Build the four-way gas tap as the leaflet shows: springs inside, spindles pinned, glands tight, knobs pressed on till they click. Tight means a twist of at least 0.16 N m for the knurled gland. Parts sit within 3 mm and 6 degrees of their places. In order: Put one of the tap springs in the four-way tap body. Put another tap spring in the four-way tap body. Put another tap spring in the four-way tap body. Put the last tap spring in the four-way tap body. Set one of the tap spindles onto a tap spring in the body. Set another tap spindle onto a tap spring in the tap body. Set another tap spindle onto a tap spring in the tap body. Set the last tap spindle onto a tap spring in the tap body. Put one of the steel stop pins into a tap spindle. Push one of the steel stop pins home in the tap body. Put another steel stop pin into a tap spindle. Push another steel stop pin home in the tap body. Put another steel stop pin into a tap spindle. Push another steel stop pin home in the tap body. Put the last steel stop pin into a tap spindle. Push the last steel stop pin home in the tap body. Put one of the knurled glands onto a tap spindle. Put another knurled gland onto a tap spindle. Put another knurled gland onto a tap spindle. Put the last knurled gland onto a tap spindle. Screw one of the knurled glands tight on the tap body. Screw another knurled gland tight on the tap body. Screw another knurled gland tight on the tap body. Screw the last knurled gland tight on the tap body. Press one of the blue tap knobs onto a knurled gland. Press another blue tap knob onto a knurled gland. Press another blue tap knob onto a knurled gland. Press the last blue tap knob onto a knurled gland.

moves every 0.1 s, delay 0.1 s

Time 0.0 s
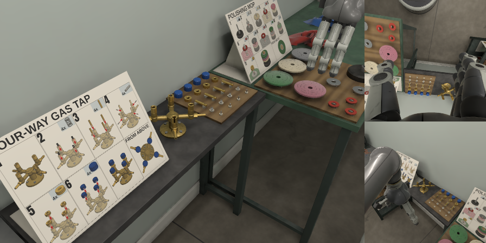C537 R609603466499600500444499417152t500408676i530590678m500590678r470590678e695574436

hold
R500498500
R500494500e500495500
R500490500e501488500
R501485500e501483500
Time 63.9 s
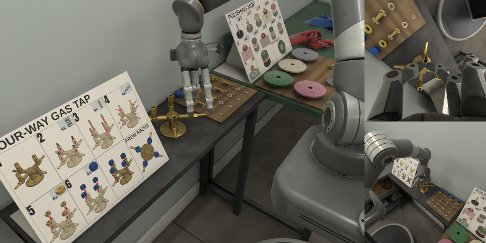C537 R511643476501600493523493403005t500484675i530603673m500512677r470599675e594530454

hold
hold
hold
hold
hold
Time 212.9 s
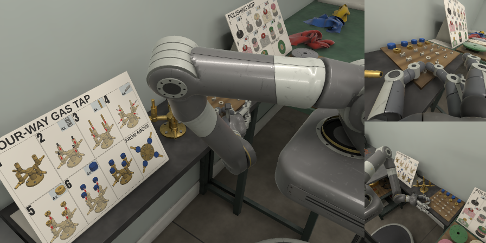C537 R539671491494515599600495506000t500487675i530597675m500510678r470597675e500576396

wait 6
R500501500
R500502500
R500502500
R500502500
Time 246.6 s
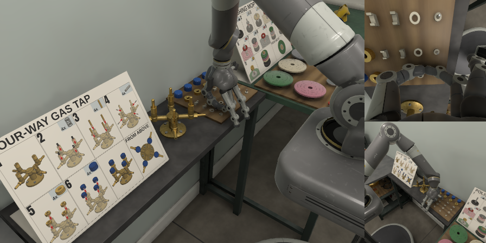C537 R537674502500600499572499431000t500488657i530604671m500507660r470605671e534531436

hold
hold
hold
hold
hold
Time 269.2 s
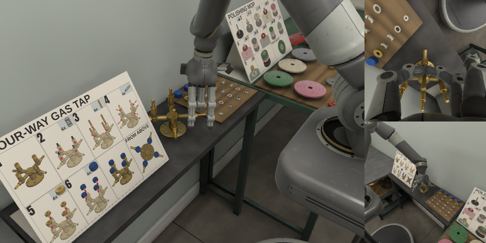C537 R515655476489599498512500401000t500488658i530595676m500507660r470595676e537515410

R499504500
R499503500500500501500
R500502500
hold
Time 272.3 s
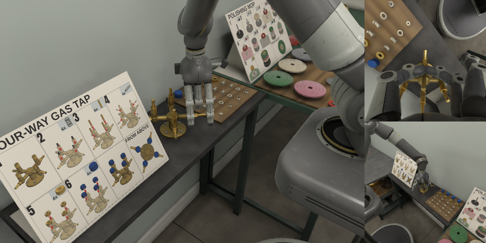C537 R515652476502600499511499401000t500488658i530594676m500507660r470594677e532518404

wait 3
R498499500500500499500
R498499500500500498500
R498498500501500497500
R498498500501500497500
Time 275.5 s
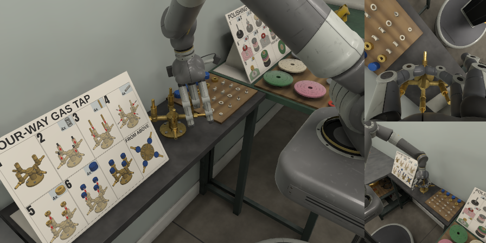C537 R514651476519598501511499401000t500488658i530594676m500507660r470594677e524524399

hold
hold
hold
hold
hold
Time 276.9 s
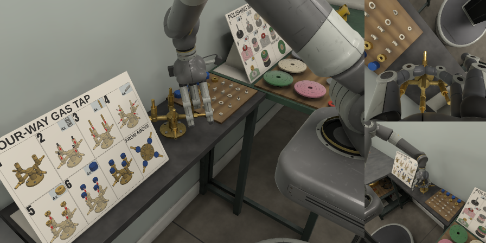C537 R514652476515599501511499401000t500488658i530594676m500507660r470594677e526523400

R501500500500500502500
hold
hold
hold
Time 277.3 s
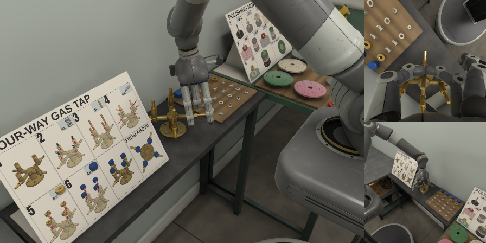C537 R515652476513599501511499401000t500488658i530594676m500507660r470594677e527522401

hold
hold
hold
hold
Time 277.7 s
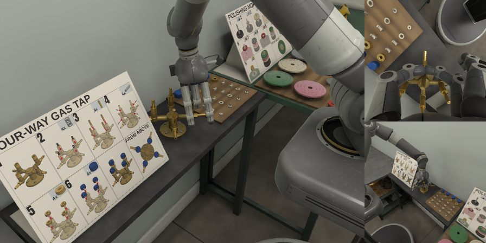C537 R515652476513599501511499401000t500488658i530594676m500507660r470594677e527522401

hold
hold
hold
hold
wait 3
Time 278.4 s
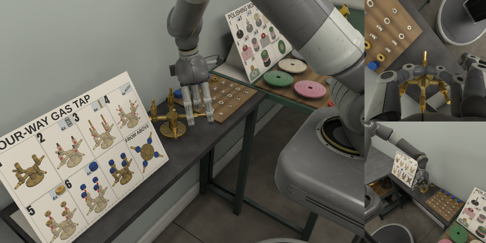C537 R515652476513599501511499401000t500488658i530594676m500507660r470594677e527522401

R500500500500500501500
R500501500500500502500
R501501500500500503500
R501501500500500504500
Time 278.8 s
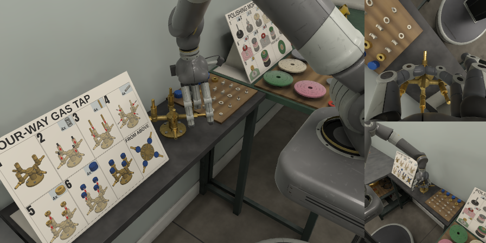C537 R515652476510599501511500401000t500488658i530594676m500507660r470594677e528521402

R501500500499500505500
R500501500499500505500
R501501501500500504500
R500501500500500504500
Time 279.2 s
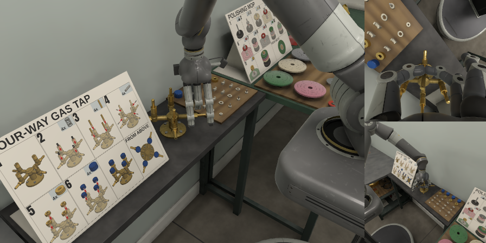C537 R515653476504600500512500401000t500488658i530594676m500507660r470594677e531519404

R500501500499500504500
R500501500499500504500
R500501500
R500501500500500502500
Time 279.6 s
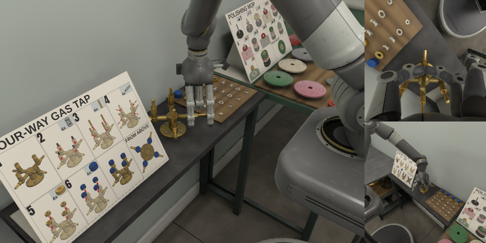C537 R515653476499600499511499401000t500488658i530594676m500507660r470594677e533517406

hold
hold
hold
hold
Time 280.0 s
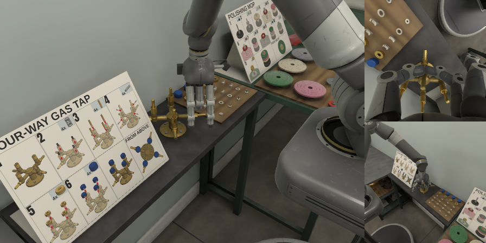C537 R515654476497600499512499401000t500488658i530594676m500507660r470594677e534517406

hold
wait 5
R500500500500500501500
R500500500500500503500
R500500500499500504500
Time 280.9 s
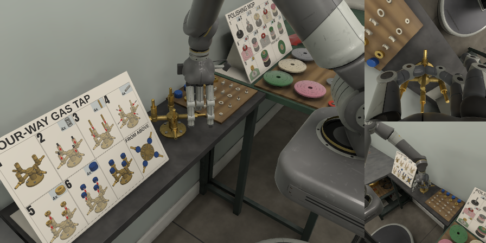C537 R515654476495600499512500401000t500488658i530594676m500507660r470594677e535516407

R500501500499500505500
R500501500499500505500
R501501500499500506500
R501501500500500506500
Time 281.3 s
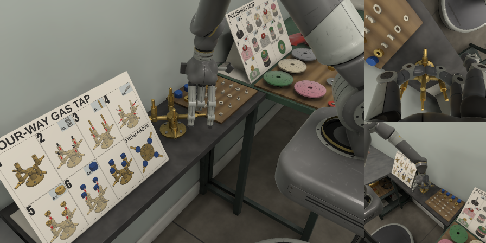C537 R515654476487599498511499401000t500488658i530594676m500507660r470594677e538514411

R500500500500500505500
R500500500499500505500
R500501500499500505500
R500501500499500504500
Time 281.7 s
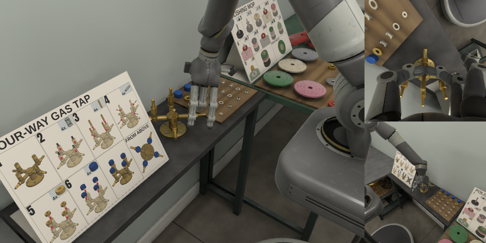C537 R515654476479598497511499401000t500488658i530594676m500507660r470594677e542512414

R500500500500500503500
hold
hold
hold
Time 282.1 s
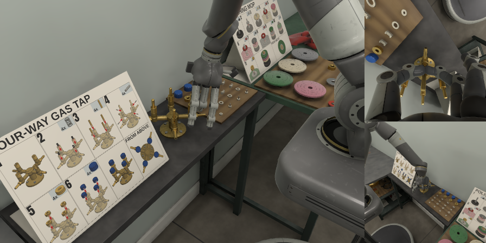C537 R515654476477597497512500401000t500488658i530594676m500507660r470594677e543512415

hold
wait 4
R500500500500500499500
R499501500500500498500
R499502500500500497500
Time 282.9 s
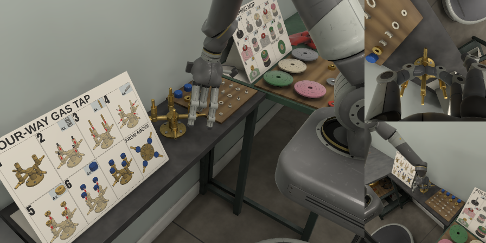C537 R515655476478598497512500401000t500488658i530594676m500507660r470594677e543512415

R499502500500500497500
R499502500500500497500
R499502500501500496500
R499503500501500496500
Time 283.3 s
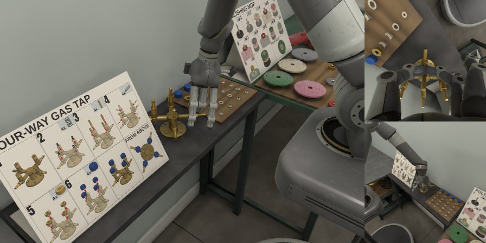C537 R515655476483599498511499401000t500488658i530594676m500507660r470594677e540514413

R499503499500500497500
R499502499500500497500
R498502500
R498502500500499498500
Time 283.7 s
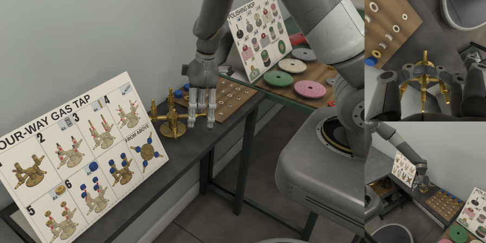C537 R515656476487599498511499401000t500488658i530594676m500507660r470594677e537515412

hold
hold
hold
hold
hold
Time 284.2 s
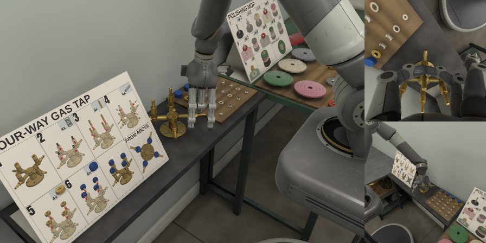C537 R515656476488599498512499401000t500488658i530594676m500507660r470594677e537515411

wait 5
R499501500
hold
hold
Rt500503499m500494497
Rt500501500m500498499
Rt500499500m500501500
Rt500498500m500502500
Rt500496500m500504500
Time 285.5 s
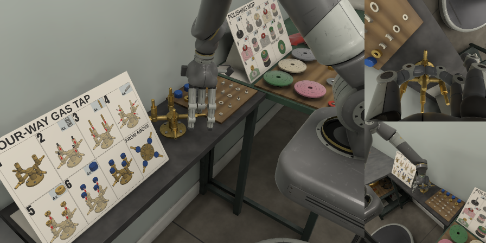C537 R515656476488599498512499401000t500488658i530594676m500508660r470594677e537516412

R499501499t500495500m500505500
Rt500492501i500514493m500507500r500515492
Rt500492500i500517491m500506500r500517491
Ri500521488r500517490
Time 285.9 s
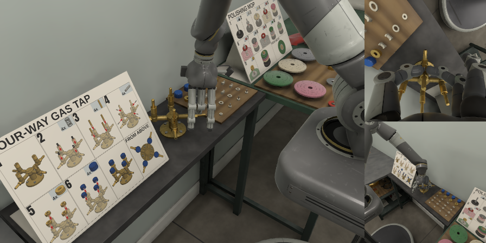C537 R514657476488599498512499401010t500481658i530605671m500515660r470605671e537516411

Rt500499500i500518488r500516489
Rt500502500i500513490r500514490
Ri500507494r500511491
Ri500504496
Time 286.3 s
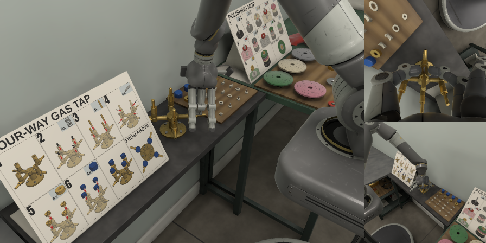C537 R514657476488599498512499401012t500481658i530621660m500516660r470622660e536516411

Ri500505496r500503497
Rr500504496
hold
Ri500501499
Rr500503497
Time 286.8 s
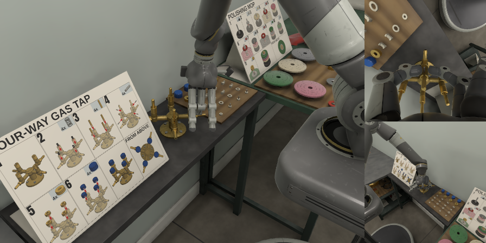C537 R515657476488599498512499401012t500481658i530625657m500516660r470620661e537516411

hold
hold
Rr500503497
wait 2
R501500501r500503497
R503500501
R505500501r500503497
R507500501r500506494
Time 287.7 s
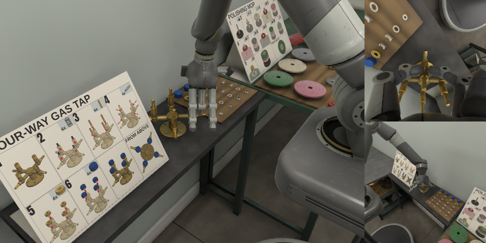C537 R515657476489599498512499401012t500481658i530625657m500516660r470618663e537515412

R507500501t500501500m500499500
R506500502t500503500m500497500
R504502504t500502499i500499501m500497499r500506495
R503503505t500502500i500499500m500498500r500506495
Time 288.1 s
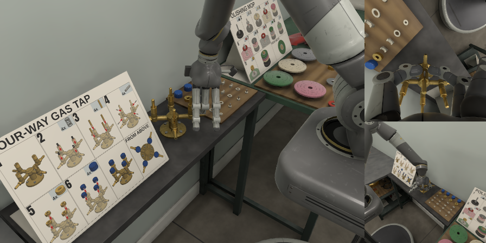C537 R518657477488599498512499401009t500482658i530625657m500515660r470619662e538515413

R502503505t500504500i500500499m500495500
R501503504i500501499
R500503502t500504500m500495500
R499503501t500504500m500495500
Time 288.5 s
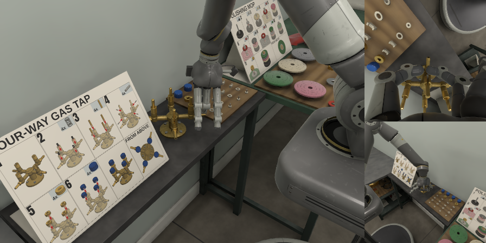C537 R519658479488599498512499401001t500486658i530625656m500511660r470624657e537517415

Rt500504500
Rt500504500
Rt500501499i500499501m500497498
Rt500504497i500494505m500491495r500497503
Rt500507495i500493506m500486492r500493506
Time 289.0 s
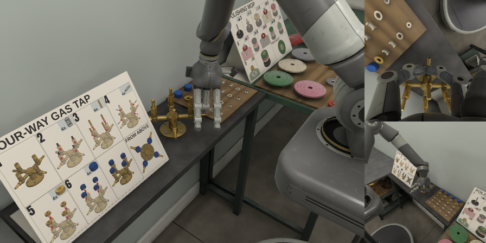C537 R519659479488599498512499401000t500488658i530625657m500508660r470624657e536517415

Rt500508495i500493506m500485491r500491508
Rt500508495i500492506r500492507
Ri500492506r500492506
Ri500492506r500493505
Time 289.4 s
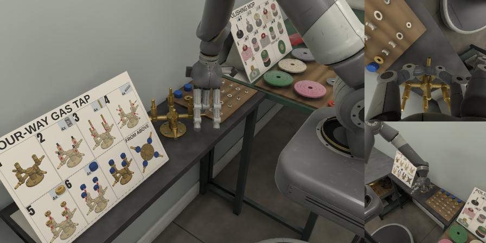C537 R519659479488599498512499401000t500489657i530616664m500506659r470615665e536517415

Ri500492505r500494504
Ri500492505r500494504
R499500500i500492505r500495503
R498499500i500492505r500496503
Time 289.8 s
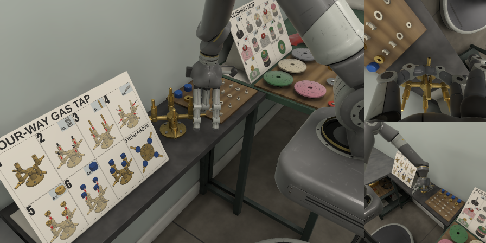C537 R519659479488599498512499401000t500489657i530606671m500506659r470608670e536517415

Ri500493504r500497502
R499499500i500496502
R498499500r500501499
Ri500499500r500502499
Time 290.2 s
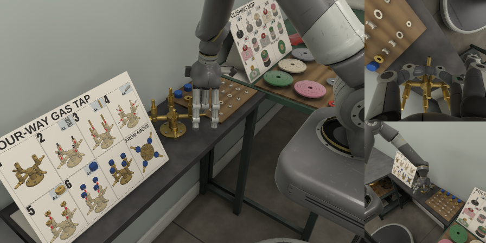C537 R518659479488599498512499401000t500489657i530599675m500506659r470604673e536517415

R499500499i500498500r500500499
R499500500i500498501r500499501
R498500500i500497501r500499500
Rr500497501
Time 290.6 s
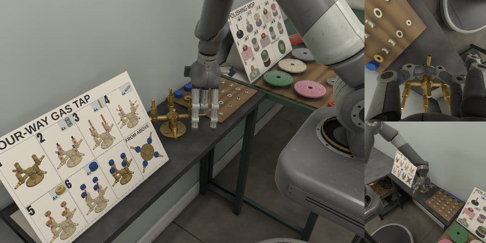C537 R517659479488599498512499401000t500489657i530597675m500506659r470605672e536517414

Rr500502499
hold
hold
hold
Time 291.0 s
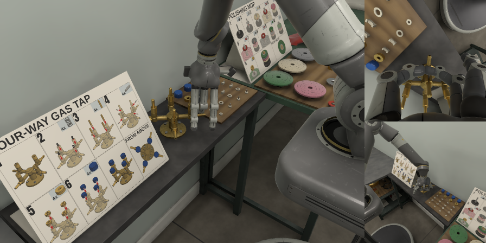C537 R517659479488599498512499401000t500489657i530595676m500506659r470604673e536517414

hold
R499499500
hold
R498500499
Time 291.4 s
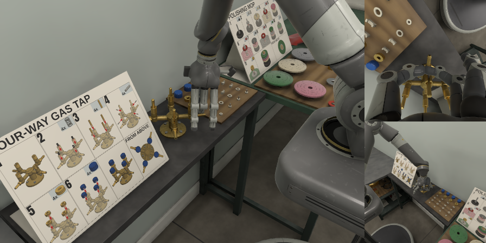C537 R517658479488599498512499401000t500489657i530595676m500506659r470606672e536517414

hold
R498500500
R497500500
hold
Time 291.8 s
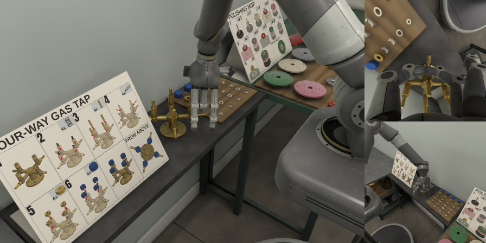C537 R517658479488599498512499401000t500489657i530595676m500506659r470606672e536517414

hold
hold
hold
R497500499
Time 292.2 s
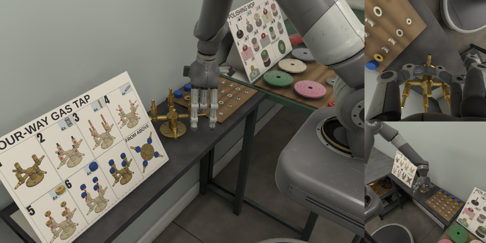C537 R517658479488599498512499401000t500489657i530595676m500506659r470606672e536517414

hold
R496500500
R495500500
hold
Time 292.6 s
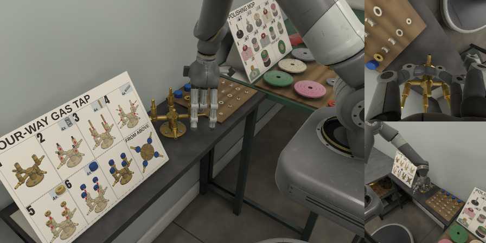C537 R517658479488599498512499401000t500489657i530595676m500506659r470606672e536517414

R495500499
hold
hold
hold
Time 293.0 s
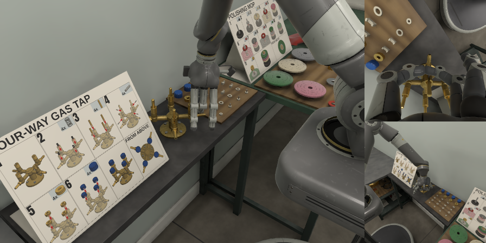C537 R517658479488599498512499401000t500489657i530595676m500506659r470606672e536517414

hold
R494500499
R493500499
hold
R492500499
hold
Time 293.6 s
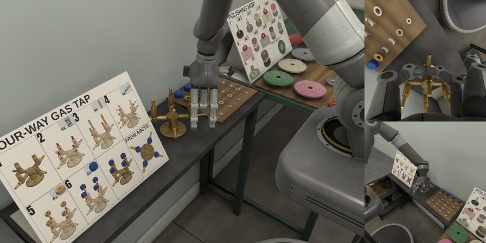C537 R516658479488599498512499401000t500489657i530595676m500506659r470606672e536517414

R492500499
hold
hold
hold
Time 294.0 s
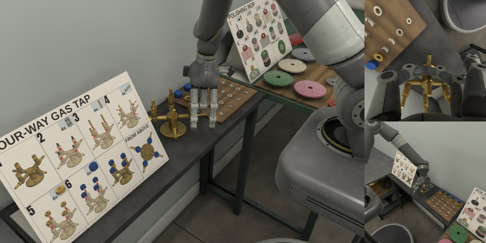C537 R516658479488599498512499401000t500489657i530595676m500506659r470606672e536517414

R491500499
hold
R490500499
R489500498
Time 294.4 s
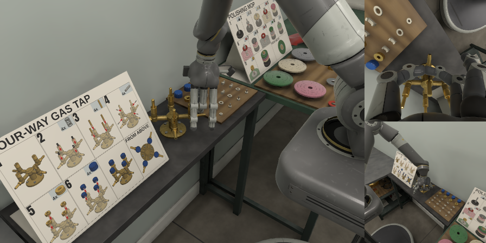C537 R516658479488599498512499401000t500489657i530595676m500506659r470606672e536517414

R489500498
hold
R489500498
hold
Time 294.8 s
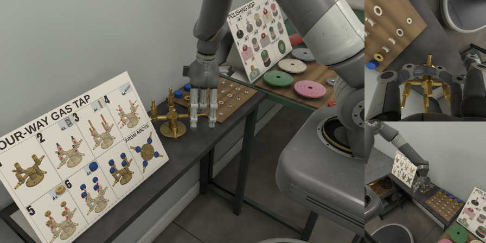C537 R516658479488599498512499401000t500489657i530595676m500506659r470606672e536517414

hold
hold
hold
hold
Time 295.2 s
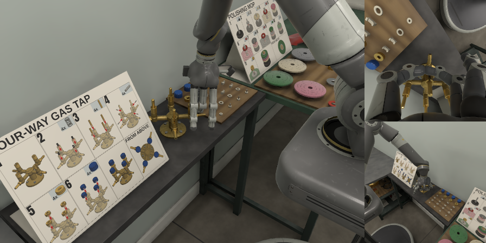C537 R516658479488599498512499401000t500489657i530595676m500506659r470606672e536517414

hold
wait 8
R488500498
hold
R487500497
